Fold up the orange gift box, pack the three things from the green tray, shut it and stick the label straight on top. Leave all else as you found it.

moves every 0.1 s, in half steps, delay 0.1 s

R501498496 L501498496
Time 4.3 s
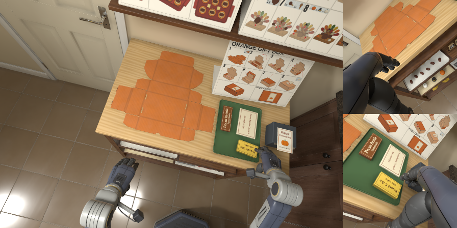C570 R605706271500600500534500594096t515488623i521606624m504606625r487607622l472604602e585710195 L476703255500600500466500406096t515512623i521394624m504394625r487393622l472396602e452709183

R501492496 L502492496
R502478498e500480502 L502478498e500480502
R502464498e500464500 L500462498e500464500
R502456496e500456500 L501454496e500456500
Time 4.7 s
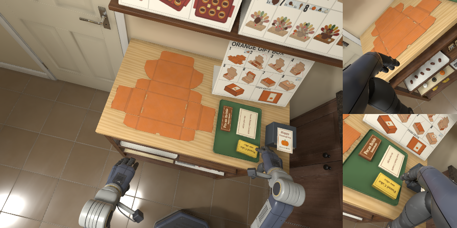C570 R605702271500600500534500594096t515488623i521606624m504606625r487607622l472604602e585708195 L476699255500600500466500406096t515512623i521394624m504394625r487393622l472396602e452707184

R501456496e500458500 L502454496e500458502
R500460498e500460500 L502460498e502462500
R500476498e500474498 L500476498e504476499
hold
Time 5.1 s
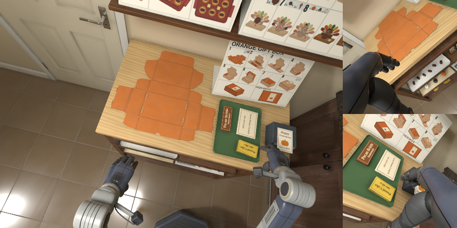C570 R605693271500600500534500594096t515488623i521606624m504606625r487607622l472604602e585699195 L476690255500600500466500406096t515512623i521394624m504394625r487393622l472396602e452698184

hold
hold
R502496496
hold
B500501500
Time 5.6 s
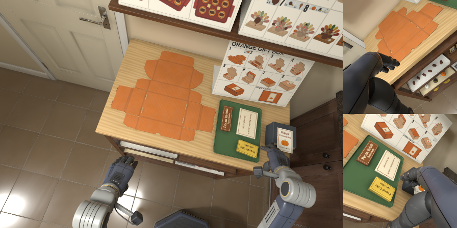C570 R605693271500600500534500594096t515488623i521606624m504606625r487607622l472604602e585698195 L476690255500600500466500406096t515512623i521394624m504394625r487393622l472396602e452697183

B500505499
B501511498
B501517498
B502522497
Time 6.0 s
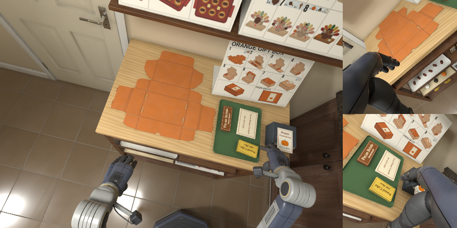C570 R604693271500600500535500594096t515488623i521606624m504606625r487607622l472604602e583698196 L475690256500600500465500406096t515512623i521394624m504394625r487393622l472396602e450697185

B502528496
B502533495
B503538495
B503542494
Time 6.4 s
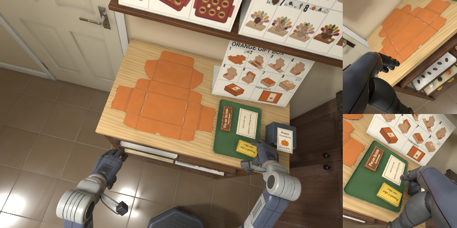C570 R594693276500600500535500593096t515488623i521606624m504606625r487607622l472604602e573698200 L465690262500600500464500407096t515512623i521394624m504394625r487393622l472396602e440697191

B503547494
B504550493
B504553492
B504556492
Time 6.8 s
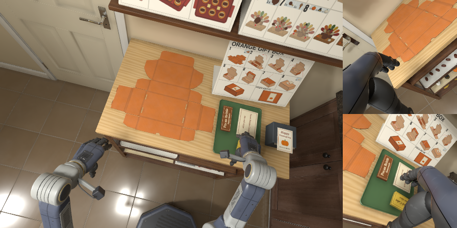C570 R578693284500600500537500593096t515488623i521606624m504606625r487607622l472604602e555698209 L449690272500600500463500407096t515512623i521394624m504394625r487393622l472396602e422697202

B504559492
B505560492
B505560492
B504561491
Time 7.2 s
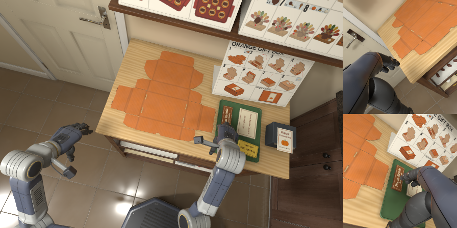C570 R558693294500600500540500592096t515488623i521606624m504606625r487607622l472604602e533698220 L428690286500600500460500408096t515512623i521394624m504394625r487393622l472396602e400697216

B504561491
B505560492
B505559492
B504558492
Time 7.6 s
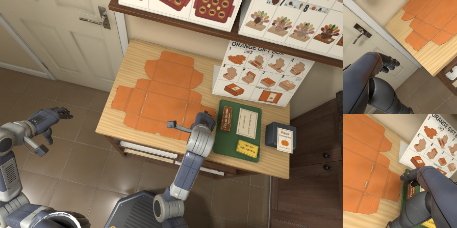C570 R537693306500600500542500591096t515488623i521606624m504606625r487607622l472604602e511698231 L407690300500600500458500409096t515512623i521394624m504394625r487393622l472396602e377697231

B504555492
B504552492
B504548493
B503544494
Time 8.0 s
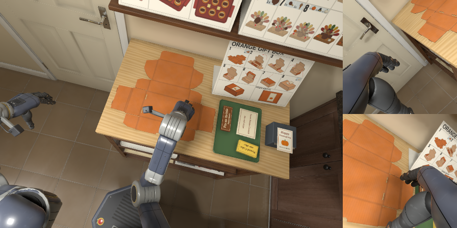C570 R519693316500600500544500590096t515488623i521606624m504606625r487607622l472604602e490698243 L389690315500600500456500410096t515512623i521394624m504394625r487393622l472396602e357697246

B503540495
B503536495
B502531496
B501525496
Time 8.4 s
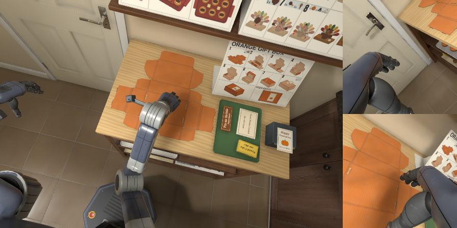C570 R505693325500600500546500589096t515488623i521606624m504606625r487607622l472604602e476698252 L375690325500600500454500411096t515512623i521394624m504394625r487393622l472396602e342697257

B501520497
B501514498
B501508499
hold
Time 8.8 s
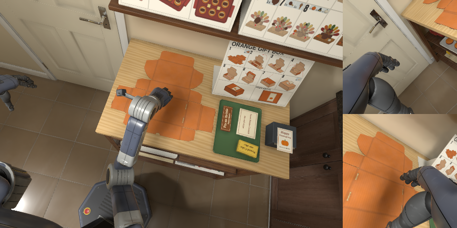C570 R498693329500600500547500588096t515488623i521606624m504606625r487607622l472604602e468698256 L368690330500600500453500412096t515512623i521394624m504394625r487393622l472396602e335697263

hold
hold
hold
hold
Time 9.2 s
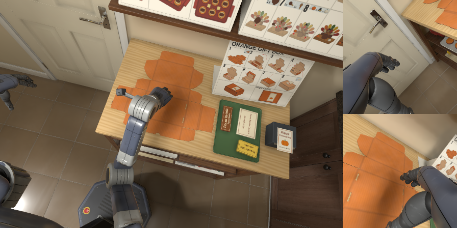C570 R499693329500600500547500588096t515488623i521606624m504606625r487607622l472604602e468698257 L369690331500600500453500412096t515512623i521394624m504394625r487393622l472396602e335697264

hold
hold
hold
hold
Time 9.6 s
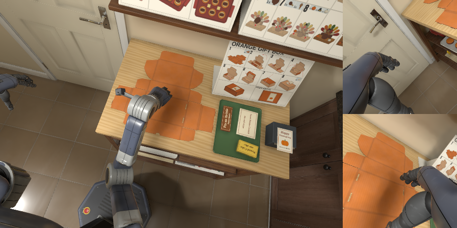C570 R498693329500600500547500588096t515488623i521606624m504606625r487607622l472604602e468698257 L368690331500600500453500412096t515512623i521394624m504394625r487393622l472396602e335697264

R500498498
R499494506502496498500
R496488518504490497500e515496508
R494482528507486495500e527496512
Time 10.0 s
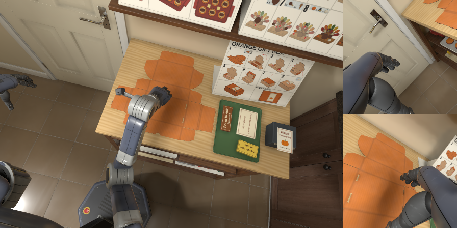C570 R498693330501600500546499589096t515488623i521606624m504606625r487607622l472604602e468697257 L368690331500600500453500412096t515512623i521394624m504394625r487393622l472396602e335697264

R495478538509482493500e532492514
R494476546509478491500e540490515
R494476550509476489500e548488516
R493480552507474489500e556488515
